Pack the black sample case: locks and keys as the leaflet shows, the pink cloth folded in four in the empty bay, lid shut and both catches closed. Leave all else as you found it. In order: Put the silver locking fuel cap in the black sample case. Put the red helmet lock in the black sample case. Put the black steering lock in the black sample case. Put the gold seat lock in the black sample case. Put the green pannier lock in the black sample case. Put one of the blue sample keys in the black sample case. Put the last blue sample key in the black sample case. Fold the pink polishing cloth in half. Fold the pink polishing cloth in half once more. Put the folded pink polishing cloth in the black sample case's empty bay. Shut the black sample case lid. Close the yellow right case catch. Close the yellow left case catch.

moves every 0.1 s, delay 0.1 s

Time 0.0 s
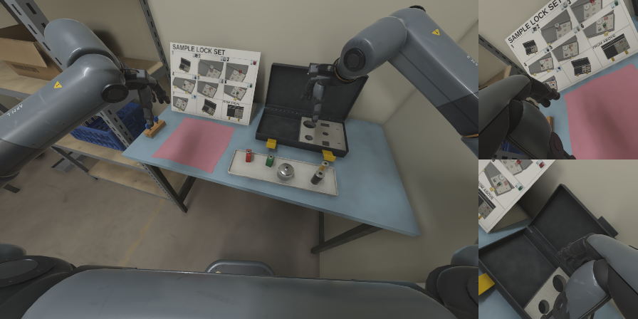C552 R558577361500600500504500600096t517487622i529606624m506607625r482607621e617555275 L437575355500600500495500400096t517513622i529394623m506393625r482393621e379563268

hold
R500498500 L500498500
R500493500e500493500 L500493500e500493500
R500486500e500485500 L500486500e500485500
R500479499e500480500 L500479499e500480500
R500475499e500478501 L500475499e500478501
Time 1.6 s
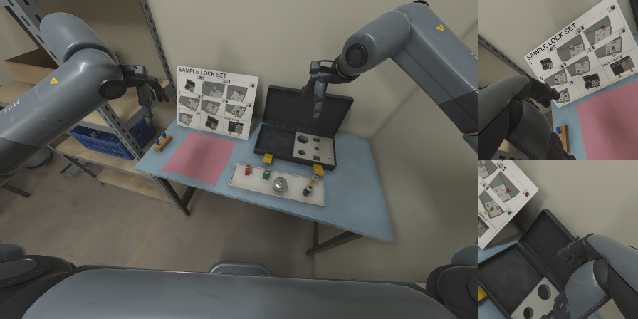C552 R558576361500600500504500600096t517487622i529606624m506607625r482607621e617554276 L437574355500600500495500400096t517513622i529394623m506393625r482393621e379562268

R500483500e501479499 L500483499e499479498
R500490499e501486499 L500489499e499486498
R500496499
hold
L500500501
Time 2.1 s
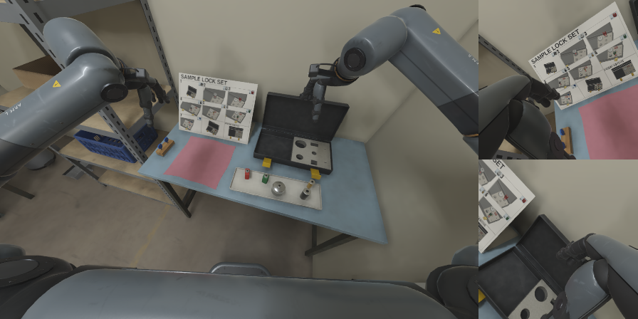C552 R558577361500600500504500600096t517487622i529606623m506607625r482607621e617554275 L437575355500600500495500400096t517513622i529394623m506393625r482393621e379562268

hold
R500499500
hold
Rr500497501
Rr502477499
Rr505443481
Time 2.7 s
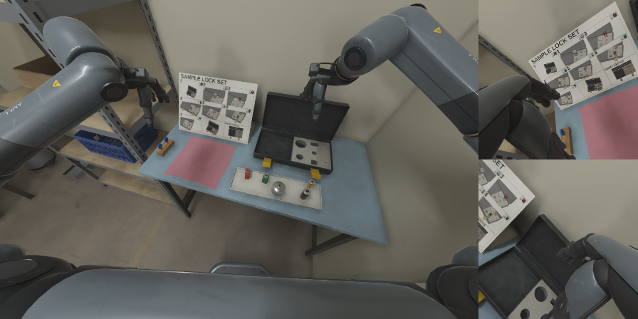C552 R558576361500600500504500600096t517487622i529606623m506607625r483591622e617554275 L437575355500600500495500400096t517513622i529394623m506393625r482393621e379562268

Rr504440456
Rr502462451
hold
Rr500499489
Rr500500494
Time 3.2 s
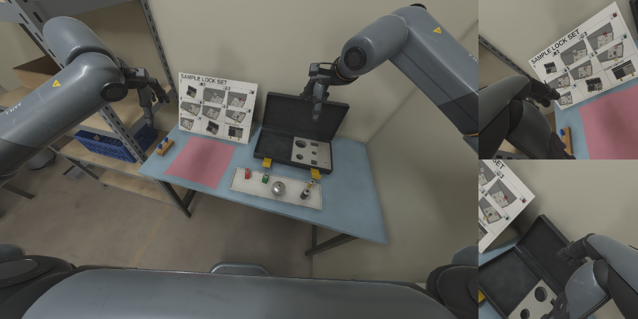C552 R558576361500600500504500600096t517487622i529606623m506607625r487540571e617554275 L437575355500600500495500400096t517513622i529394623m506393625r482393621e379562268

R500502499t500504501i500497501m500496500
R498508495500502500500t500509502i499491501m500491500
R495516490500505500500t500511501i499489501m500488500
R493525485500507500500i499488500m500488500
R491531481500509500500t500505500i500496500m500495500
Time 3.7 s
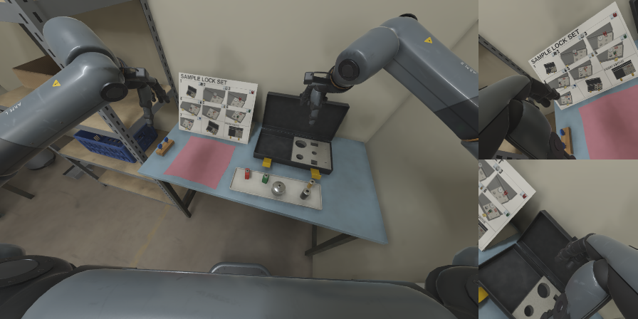C552 R555585356500600500512500599078t517499623i528592625m506593625r487540567e618556273 L437575355500600500495500400096t517513622i529394623m506393625r482393621e379562268

R488538477500511500500t500505500i500496500m500495500
R486544475500512500500t500508501i500497500r500500499
R486546474500513500500t500501500i500500499m500499500r500500499
R487546473500513500500t500501500i500500499m500499500r500501500e495522500
R487545473500513500500i500501500r500500501e491526502
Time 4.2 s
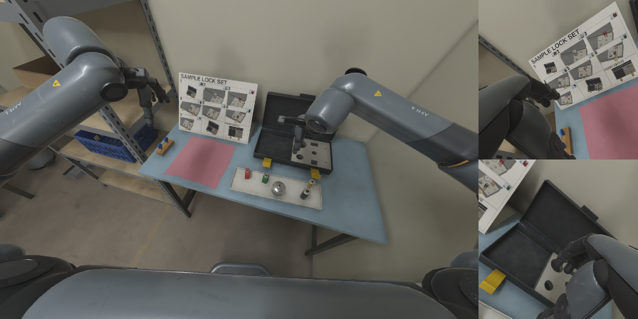C552 R548610342500600500535500594071t517503624i528591624m506590625r487541566e617564272 L437575355500600500495500400096t517513622i529394623m506393625r482393621e379562268

R486546473500513500500i500499501
R486546473500513500500
R487544475500512500500i500499500
R488539478500511500500e488516507
R490532481500509500500e489504512
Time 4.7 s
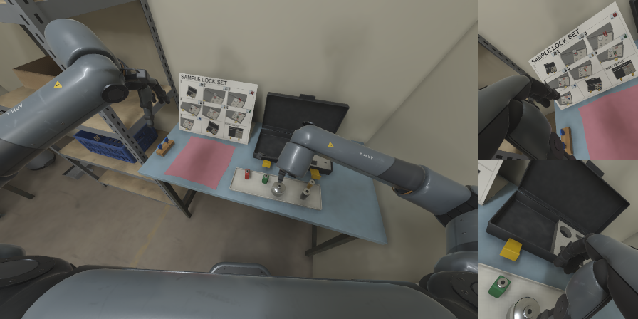C552 R542632330499600501554500584070t517504624i527590625m506590625r487540567e612577274 L437575355500600500495500400096t517513622i529394623m506393625r482393621e379562268

R493524486500507499500e492500512
R496516491499505499500e495499509
R498507495499502500500
R499502498
hold
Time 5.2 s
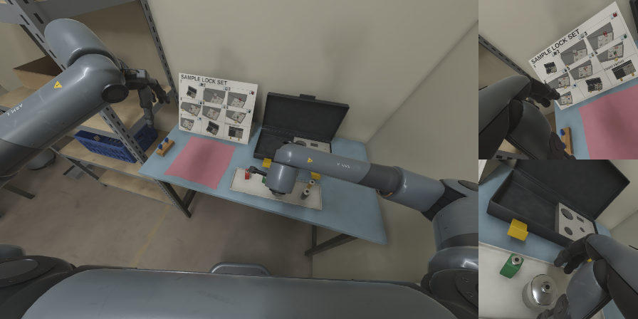C552 R539639326500600500560500580070t517504624i527590625m506590625r487540567e609577278 L437575355500600500495500400096t517513622i529394623m506393625r482393621e379562268

hold
R502504503t500503500i500496500m500496500
R505510505t500504500i499494500m500495500
R506513506t500504500m500495500
R505514505500500501500t500504500i500496500m500496500
R503514503t499500500i500499500m500499500
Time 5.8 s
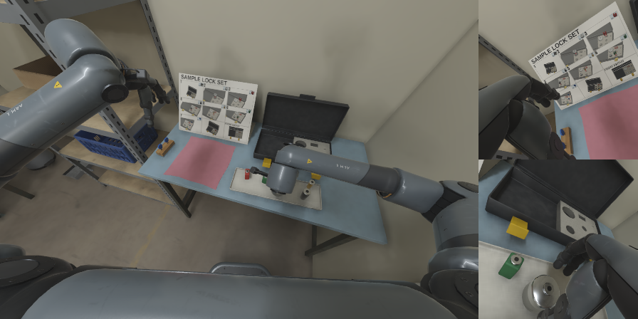C552 R541644328500600500560500580061t517507624i527584625m506585625r487540567e609578277 L437575355500600500495500400096t517513622i529394623m506393625r482393621e379562268

R502512501t500504500i500497500m500498500r500500499
R500510500t500501500m500498500
R500509500t500504500i500495500m500495500
R500507500t500504500i500495500m500495500
R500505500t500504500i500495500m500495500
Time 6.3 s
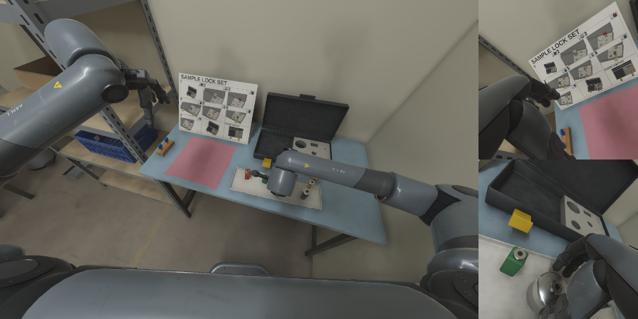C552 R542650328499600500560500580053t517511624i527579625m506581625r487540566e609580276 L437575355500600500495500400096t517513622i529394623m506393625r482393621e379562268

Rt500504500i500495500m500495500
Rt500499500i500499500m500495500
Rt500499500m500495500
Rt500504500i500498500m500499500
Rt501512499i500495500m500497499r500500498
Rt501518498i499493499m500495498r500500497
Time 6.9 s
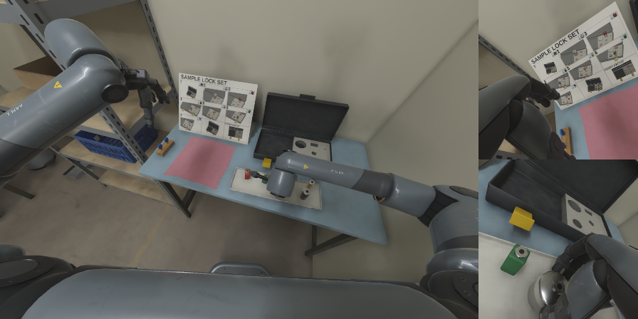C552 R542651328499600500560500580046t517513624i526576625m506575625r487540566e608580276 L437575355500600500495500400096t517513622i529394623m506393625r482393621e379562268

Ri499492499m500493498r500500497
Rt501518497i499490498m500491497r500500497
R500500500r500500497
Rm500492498r500500497
Rr500500497
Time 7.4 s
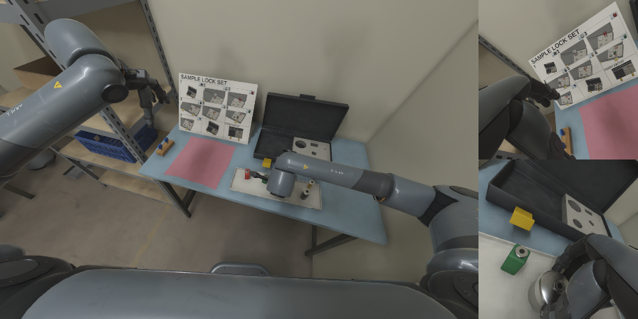C552 R542651328499600500560500580044t517515624i526575625m506575624r487540561e608580276 L437575355500600500495500400096t517513622i529394623m506393625r482393621e379562268

R500499500
R500494500r500501498
R500486500
R500476500
R501469501r500501499
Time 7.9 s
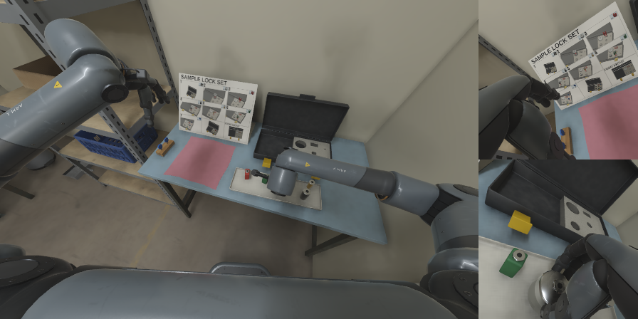C552 R542645328499600500560500580044t517515624i526575625m506575625r487541558e609578276 L437575355500600500495500400096t517513622i529394623m506393625r482393621e379562268

R505468508500502500500
R511472517499503500500
R518481529500504500500
R523492538500506500500e500496502
R526498542500507500500
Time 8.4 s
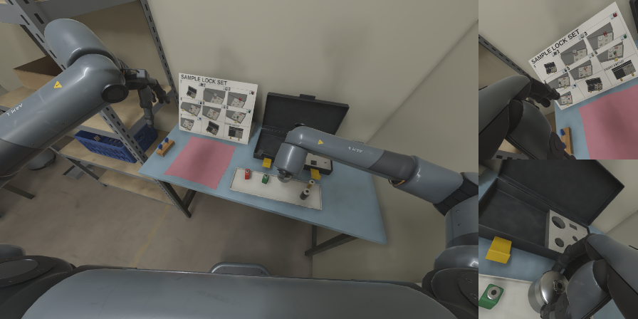C552 R549633340499600500565501576044t516515624i526575625m506575625r487542557e611571278 L437575355500600500495500400096t517513622i529394623m506393625r482393621e379562268

R527499543500507500500
R527498544501507500500
R526498544501507500500
R526499543500506500500
R527499542501506500500
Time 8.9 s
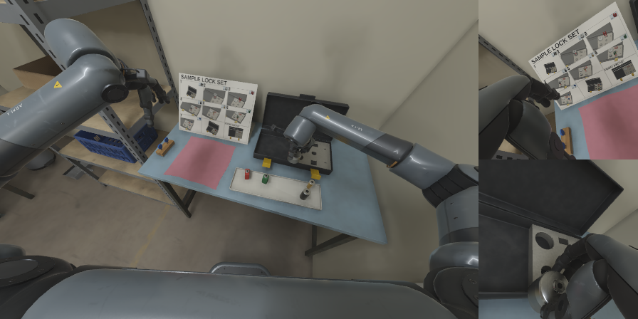C552 R565633366499600499575502566044t516515624i526575625m506575625r487542557e607570283 L437575355500600500495500400096t517513622i529394623m506393625r482393621e379562268

R527499542501507500500
R526498543501507499500
R526498544501507499500
R525500541501506500500
R518507529501504500500
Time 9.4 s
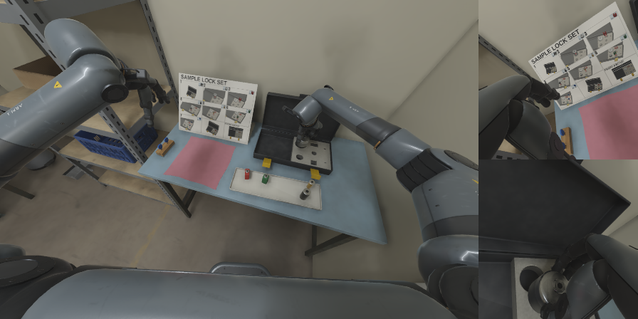C552 R578633387499600499583502556044t516515624i526575625m506575625r487542557e597569293 L437575355500600500495500400096t517513622i529394623m506393625r482393621e379562268

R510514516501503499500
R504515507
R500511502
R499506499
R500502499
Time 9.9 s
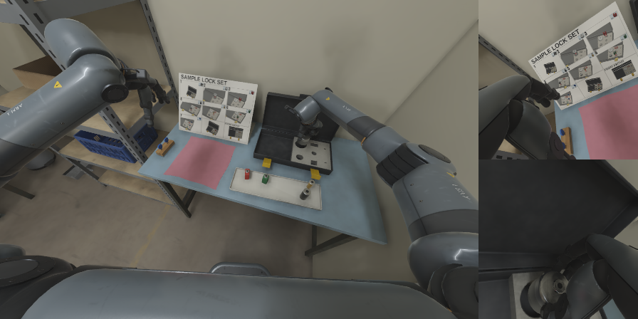C552 R581639392500600500584501554044t516515624i526575625m506575625r487542557e592571296 L437575355500600500495500400096t517513622i529394623m506393625r482393621e379562268

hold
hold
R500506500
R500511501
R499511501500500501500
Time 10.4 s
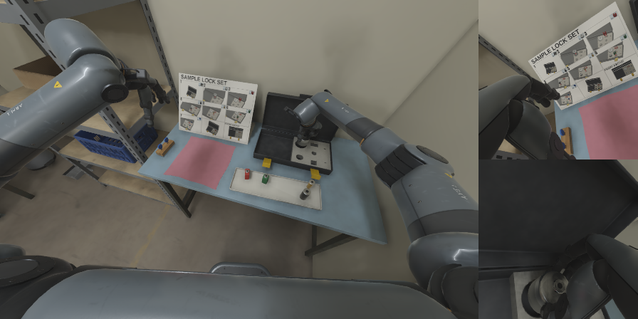C552 R581643392499600500584501554044t516515624i526575625m506575625r487542557e591572296 L437575355500600500495500400096t517513622i529394623m506393625r482393621e379562268

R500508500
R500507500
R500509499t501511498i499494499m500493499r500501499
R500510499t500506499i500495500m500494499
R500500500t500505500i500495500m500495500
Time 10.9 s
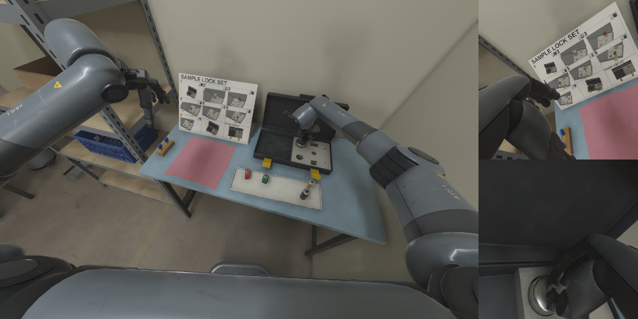C552 R581646393498600500584501554012t518534620i525563623m506563622r486543556e590574297 L437575355501600501495501400096t517513622i529394623m506393625r482393621e379562268

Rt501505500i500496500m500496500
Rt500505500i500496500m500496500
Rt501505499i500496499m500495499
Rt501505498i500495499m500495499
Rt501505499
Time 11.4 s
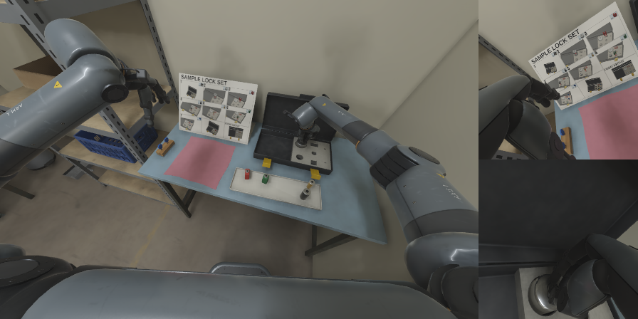C552 R581645393499600500584501554003t518538620i524557622m506558622r486543556e590573297 L437575355500600500495500400096t517513622i529394623m506393625r482393621e379562268

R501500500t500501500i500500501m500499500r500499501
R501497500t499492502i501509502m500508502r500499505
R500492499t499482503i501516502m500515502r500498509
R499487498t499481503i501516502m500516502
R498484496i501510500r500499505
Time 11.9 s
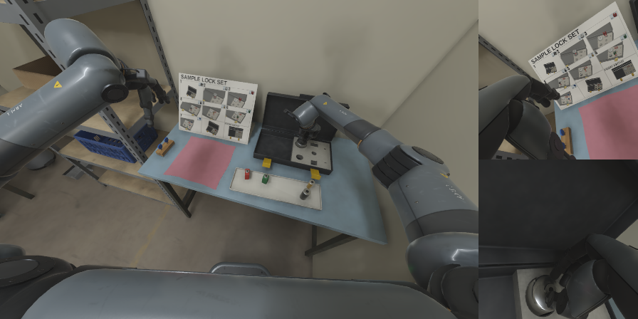C552 R580641392499600500584501554035t517522624i526573625m506573625r487541565e591572296 L437575355500600500495500400096t517513622i529394623m506393625r482393621e379562268

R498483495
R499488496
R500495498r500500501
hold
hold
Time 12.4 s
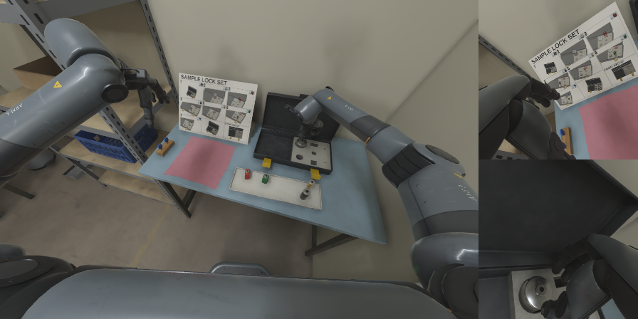C552 R580637390499600500584501554040t517518624i526575624m506575625r487540567e594570295 L437575355500600500495500400096t517513622i529394623m506393625r482393621e379562268

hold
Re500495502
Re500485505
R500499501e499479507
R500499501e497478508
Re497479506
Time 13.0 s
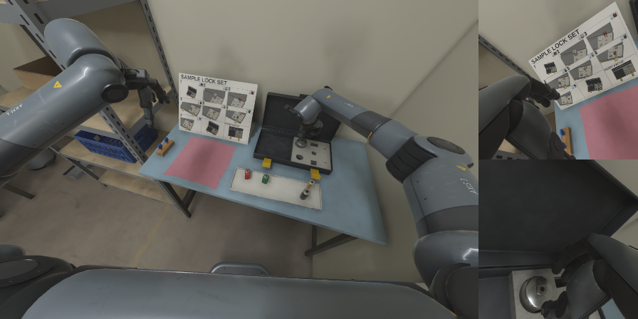C552 R580637391499600500584501554040t517518624i526575624m506575625r487540567e593562298 L437575355500600500495500400096t517513622i529394623m506393625r482393621e379562268

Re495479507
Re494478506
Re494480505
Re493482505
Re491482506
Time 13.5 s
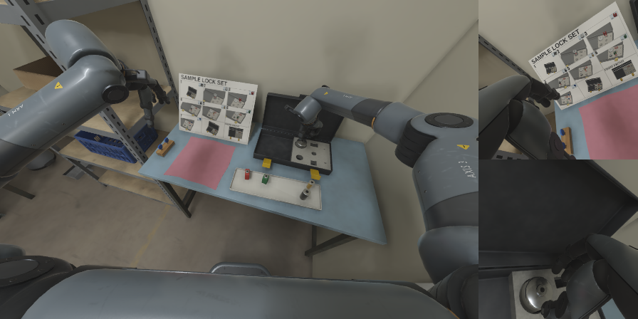C552 R580637391499600500584501554040t517518624i526575624m506575625r487540567e590552301 L437576355500600500495500400096t517513622i529394623m506393625r482393621e379562268

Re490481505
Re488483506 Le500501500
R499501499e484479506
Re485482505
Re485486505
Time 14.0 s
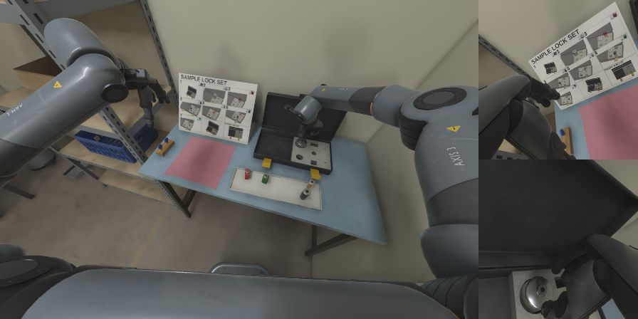C552 R580637391499600500584501554040t517518624i526575624m506575625r487540567e583542304 L437575355500600500495500400096t517513622i529394623m506393625r482393621e379562268

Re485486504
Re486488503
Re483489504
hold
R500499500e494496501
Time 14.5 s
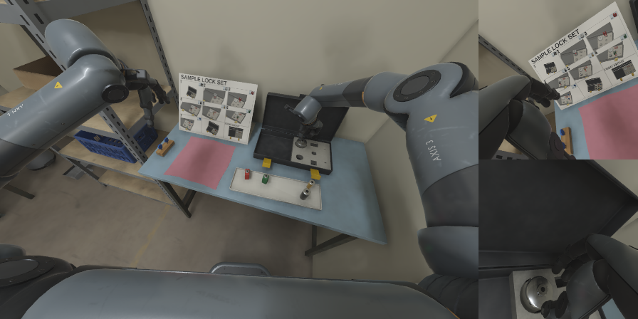C552 R580637391499600500584501554040t517518624i526575624m506575625r487540567e575537306 L437575355500600500495500400096t517513622i529394623m506393625r482393621e379563268

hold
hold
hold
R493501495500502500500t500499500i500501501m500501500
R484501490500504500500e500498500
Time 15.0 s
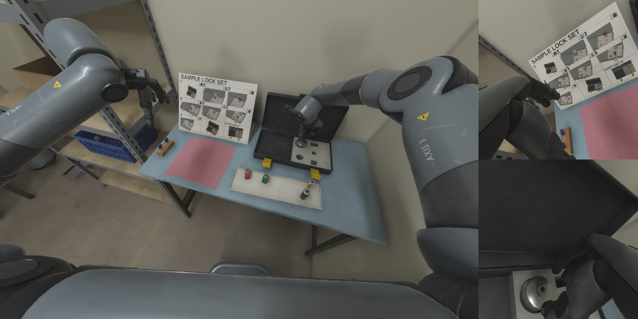C552 R579637390499600500585501553041t517518624i526575625m506575625r487540567e574536306 L437575355500600500495500400096t517513622i529394623m506393625r482393621e379562268

R475501486500506500500i500501500e500499500
R469502482500508500500e497500501
R461503477500509500500e495502502
R455503474499511500500e493506503
R452503473499512500500e489507503
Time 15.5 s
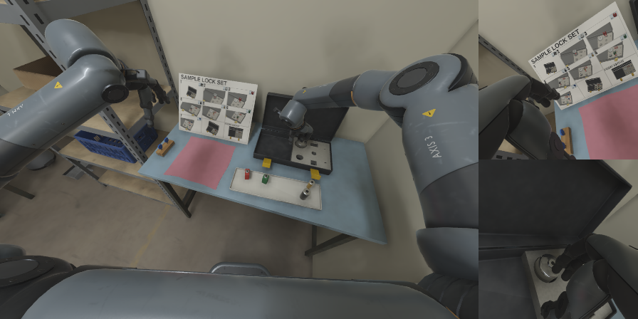C552 R560638379499600500592501539042t517517624i526576625m506576625r487540567e572536307 L437576355500600500495500400096t517513622i529394623m506393625r482393621e379563268

R451503473500511500500
R452504472500511500500
R452503472499512500500
R453503472499512500500
R452503472499512500500
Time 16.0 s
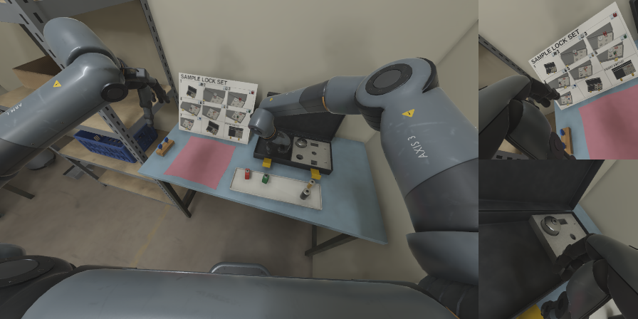C552 R534640364499600500598501518042t517517624i526576625m506576625r487540567e560539309 L437575355500600500495500400096t517513622i529394623m506393625r482393621e379562268

R453504473499511500500
R453504473500511500500
R458503476500510500500
R465502479499509500500
R474502484499507500500
